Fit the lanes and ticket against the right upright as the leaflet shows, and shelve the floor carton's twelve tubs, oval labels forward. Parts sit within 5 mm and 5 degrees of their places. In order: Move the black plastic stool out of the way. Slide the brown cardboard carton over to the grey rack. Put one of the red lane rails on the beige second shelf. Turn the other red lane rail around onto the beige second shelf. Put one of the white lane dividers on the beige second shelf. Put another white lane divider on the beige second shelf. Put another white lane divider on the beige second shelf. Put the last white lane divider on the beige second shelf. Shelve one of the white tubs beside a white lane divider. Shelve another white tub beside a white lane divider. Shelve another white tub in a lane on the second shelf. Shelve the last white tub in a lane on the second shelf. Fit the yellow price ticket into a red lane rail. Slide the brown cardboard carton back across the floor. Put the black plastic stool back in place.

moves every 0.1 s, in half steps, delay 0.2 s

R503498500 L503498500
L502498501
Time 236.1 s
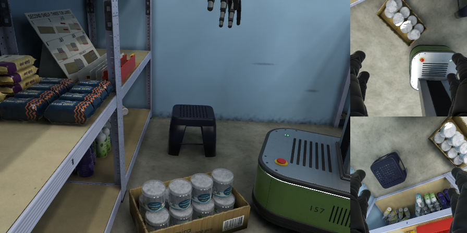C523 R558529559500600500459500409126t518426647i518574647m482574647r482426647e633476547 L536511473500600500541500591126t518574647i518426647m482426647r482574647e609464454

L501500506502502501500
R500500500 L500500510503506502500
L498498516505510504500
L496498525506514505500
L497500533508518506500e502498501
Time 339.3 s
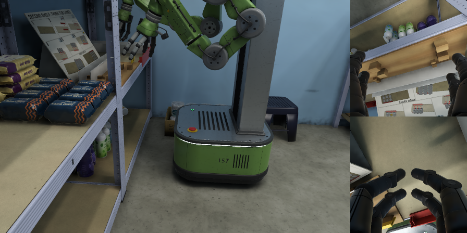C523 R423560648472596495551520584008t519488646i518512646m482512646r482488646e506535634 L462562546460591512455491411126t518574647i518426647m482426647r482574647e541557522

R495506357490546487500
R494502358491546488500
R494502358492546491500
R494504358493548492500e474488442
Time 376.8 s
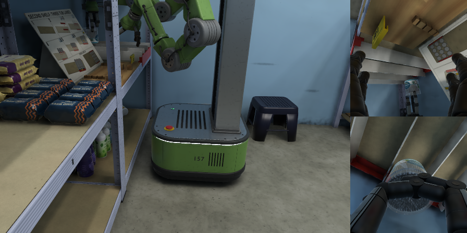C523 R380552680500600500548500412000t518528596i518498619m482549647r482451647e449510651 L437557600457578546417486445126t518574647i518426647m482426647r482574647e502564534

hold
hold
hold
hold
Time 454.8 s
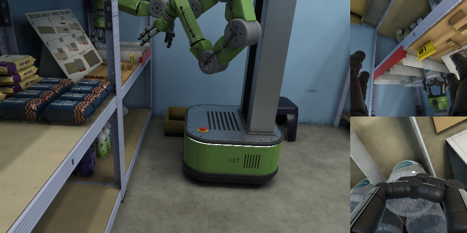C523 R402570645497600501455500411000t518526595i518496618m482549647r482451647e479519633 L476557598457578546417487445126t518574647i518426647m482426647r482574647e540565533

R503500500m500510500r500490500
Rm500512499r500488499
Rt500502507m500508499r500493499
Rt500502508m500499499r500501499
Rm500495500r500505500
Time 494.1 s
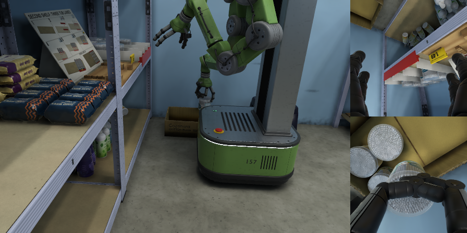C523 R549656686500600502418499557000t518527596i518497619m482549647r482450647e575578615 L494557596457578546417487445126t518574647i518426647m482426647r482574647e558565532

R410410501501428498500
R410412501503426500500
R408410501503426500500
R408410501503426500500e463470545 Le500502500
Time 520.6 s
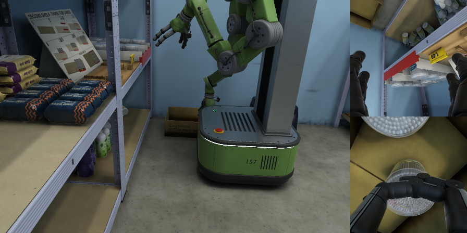C523 R557688670500600500557500418000t518527596i518497618m482550647r482451647e576577614 L494557596457578546417487445126t518574647i518426647m482426647r482574647e559565531

R500382500
R497368500
R475368509499498502500
R451378520498496503500
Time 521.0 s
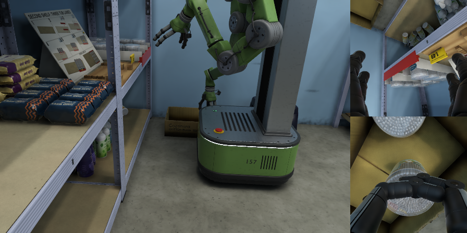C523 R557673670500600500557500418000t518527596i518497619m482550647r482451647e578573606 L494557596457578546417487445126t518574647i518426647m482426647r482574647e559565531

R423394531497496508500
R405408537497494510500
R394414542496494512500
R392416540496494512500
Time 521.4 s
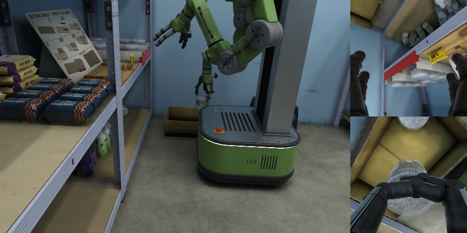C523 R547647674497600500559502419000t518527596i518497619m482550647r482451647e581569605 L494557596457578546417487445126t518574647i518426647m482426647r482574647e559565531

R391416542496494512500
R394414542497492513500
R395410540499492512500
R399406535499494512500
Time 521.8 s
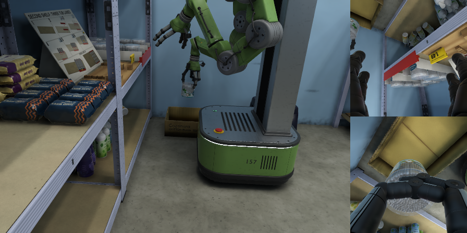C523 R525630682490599498562504422000t518527595i518496618m482550647r482451647e574568620 L494557596457578546417487445126t518574647i518426647m482426647r482574647e559565531

R406398526499496514500
R418390514501496516500
R431380504502496517500
R442372493502498517500
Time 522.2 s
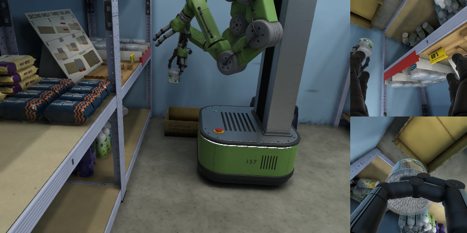C523 R503611689482598496565509424000t518527596i518497619m482550647r482451647e563564633 L494557597457578546417487445126t518574647i518426647m482426647r482574647e559565531

R456368481503500515500
R464366475505500516500
R467366471505500516500
R464370472505500514500
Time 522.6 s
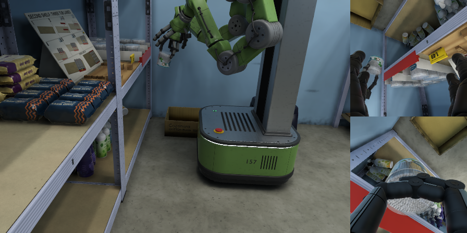C523 R490584688471596498564518426000t518527596i518496618m482550647r482451647e556556638 L494557597457578546417487445126t518574647i518426647m482426647r482574647e559565531

R442386473502498504500
R417410473502496491500
R397448476502496478500
R388480481501494470500
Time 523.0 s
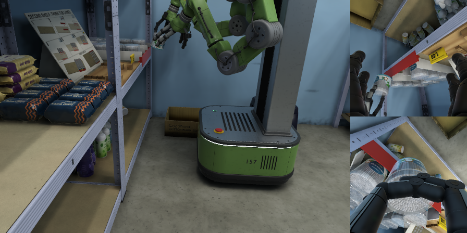C523 R480558682463593501563526427000t518527596i518497619m482550647r482451647e550545641 L494557596457578546417486445126t518574647i518426647m482426647r482574647e559565531

R388496484500494467500
R396500487501494470500
R410502488501496476500
R433502491502496481500
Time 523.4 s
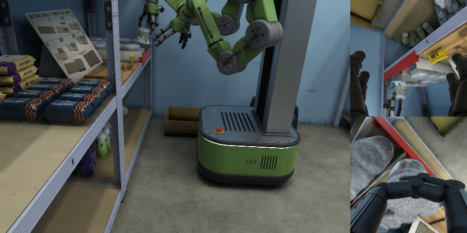C523 R458552678484599500570511429000t518527596i518497618m482550647r482451647e528526645 L494557597457578546418486445126t518574647i518426647m482426647r482574647e559565531

R457500494501498488500
R481500498
R496500499
hold
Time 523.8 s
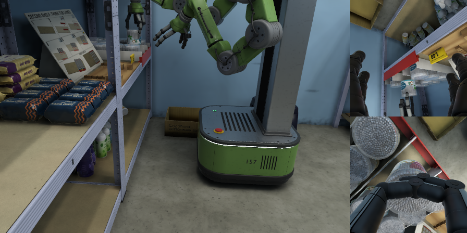C523 R443552676501600500573499431000t518527596i518497619m482550647r482451647e510513647 L494557596457578546417487445126t518574647i518426647m482426647r482574647e559565531

hold
hold
hold
B502500500
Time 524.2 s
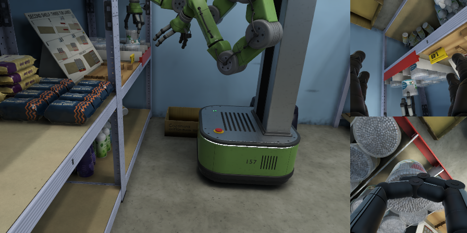C523 R442552676500600500573500431000t518527596i518497619m482550647r482451647e510514647 L494557596457578546417487445126t518574647i518426647m482426647r482574647e559565531

B510500500
B524499500
B536499501
B539499501
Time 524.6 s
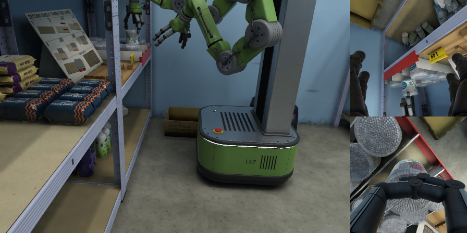C523 R441552676500600500573500431000t518527595i518496618m482550647r482451647e508514647 L493557597457578546418486445126t518574647i518426647m482426647r482574647e557565531

B532499500
B518499500
hold
hold
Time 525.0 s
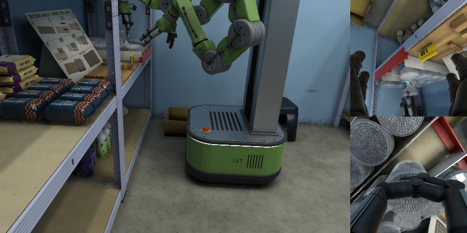C523 R425554677501600500573500431000t518527596i518497619m482550647r482451647e493514648 L477558598457578546417487445126t518574647i518426647m482426647r482574647e542565533

hold
hold
hold
hold
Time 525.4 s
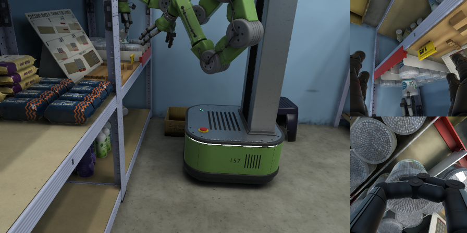C523 R425552677500600500573500431000t518527596i518496618m482550647r482451647e492514649 L477557598457578546418486445126t518574647i518426647m482426647r482574647e541565533

hold
hold
hold
R502514497
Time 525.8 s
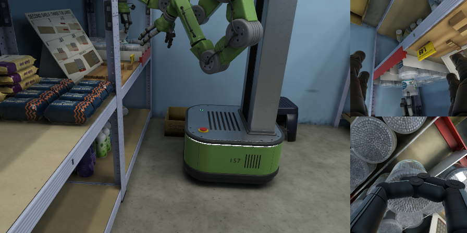C523 R425552677500600500573500431000t518527596i518497619m482550647r482451647e492514649 L477557598457578546418487445126t518574647i518426647m482426647r482574647e541565533

R504532498500502500500e504520498
R504546498e508526496
R501548498e505532496
R501544498e501536498 Le498502503
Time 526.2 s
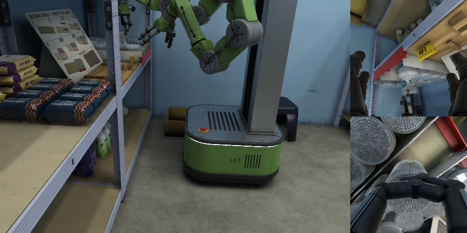C523 R425556677500600500572500431000t518527596i518496618m482550647r482451647e493516648 L477557598457578546418487445126t518574647i518426647m482426647r482574647e541564533

R498532499
R497522498
R496514499
R497510500
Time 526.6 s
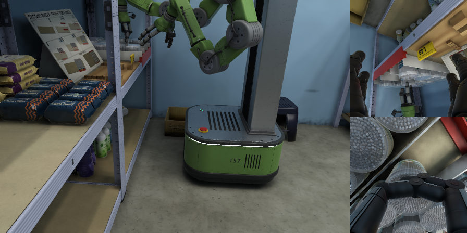C523 R425566677500600500572500431000t518527596i518497619m482550647r482451647e493523648 L477557598457578546418487445126t518574647i518426647m482426647r482574647e541565533

R498510499
R501510498
R501506498
hold
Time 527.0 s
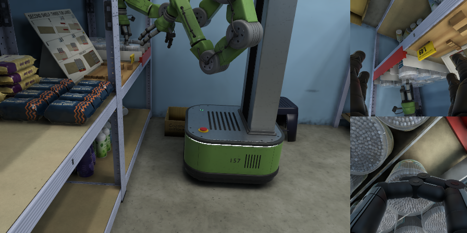C523 R424569677500600500572500431000t518527596i518497618m482550647r482451647e493525648 L477557598457578546418487445126t518574647i518426647m482426647r482574647e541565533

hold
Rt500502508i500492490m500504500r500496500
Rt500502506i500491491m500507500r500493500
Rm500509500r500490500
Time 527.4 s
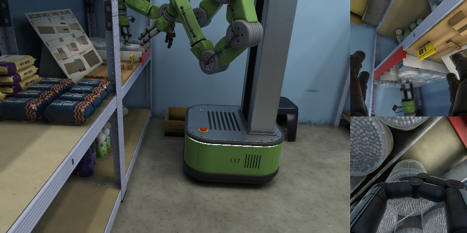C523 R424570677500600500572500431000t518527596i518497619m482550647r482451647e493525648 L477557598457578546418487445126t518574647i518426647m482426647r482574647e541565533

R501500498i500491491r500494500
Rt500501506m500500499r500500499
Rm500497499r500503499
Rt500501507i500491491
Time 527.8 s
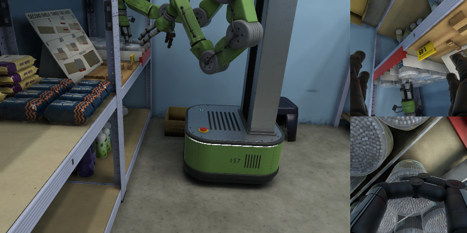C523 R424570677500600500572500431000t518528596i518497619m482558647r482442647e493525648 L477557598457578546418487445126t518574647i518426647m482426647r482574647e541565533

Rt500501505m500498500
Rt500500503i500491490
Ri500491490
Ri500491491
hold
Rt500501504i500491490
hold
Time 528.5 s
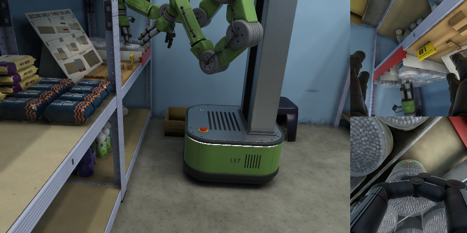C523 R424570677500600500572500431000t518527596i518498620m482554647r482446646e493525648 L477557598457578546418487445126t518574647i518426647m482426647r482574647e541565533

hold
R504496498t500501503
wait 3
R503468500499502502500
R513442503499506504500
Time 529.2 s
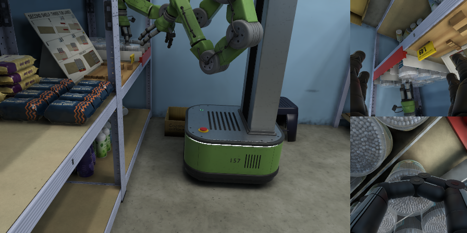C523 R424570677500600500572500431000t518527596i518498620m482554647r482446646e493526648 L477557598457578546418487445126t518574647i518426647m482426647r482574647e541565533

R547448511500522513500
R584472520498540522500e589540493
R610482528495552529500
R623482530491558534500
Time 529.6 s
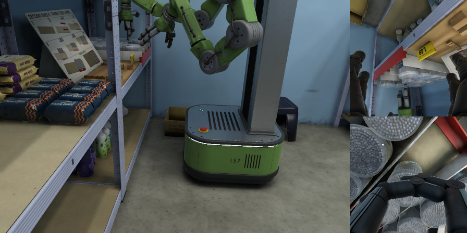C523 R430562679493600500564505423000t518527596i518498620m482554647r482446646e497524648 L477557598457578546417487445126t518574647i518426647m482426647r482574647e541565533

R631486534486562535500e625568483
R631486534480564535500
R629496530477564530500
R620514522474564523500
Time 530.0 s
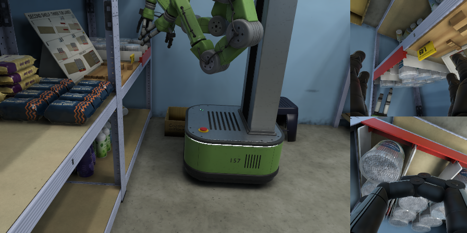C523 R455558686467594502523510403000t518527596i518498620m482554647r482446646e523539646 L477557598457578546417487445126t518574647i518426647m482426647r482574647e541565533

R598550511473566509500
R577580499469568494500
R559602490469568484500
R547614486474568478500
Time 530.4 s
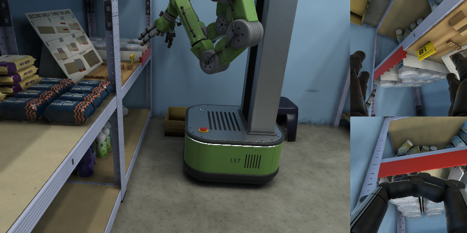C523 R478564690456589504475492403000t518527596i518498620m482554647r482446646e542553640 L477557598457578546418487445126t518574647i518426647m482426647r482574647e541565533

R542620482478568476500
R544618483481568475500
R551620484484570478500e527536462 Le500498500
R558620484486570482500
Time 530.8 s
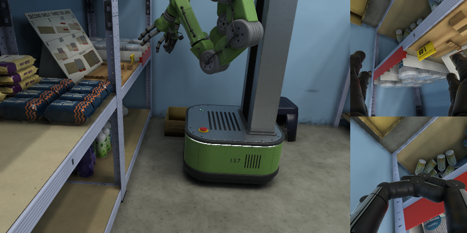C523 R488588687472596505430484430000t518527596i518498620m482554647r482446646e548563632 L477557598457578546418487445126t518574647i518426647m482426647r482574647e541565533

R567618486488568486500
R575614492491566488500
R585610495492564491500
R589606496494560495500
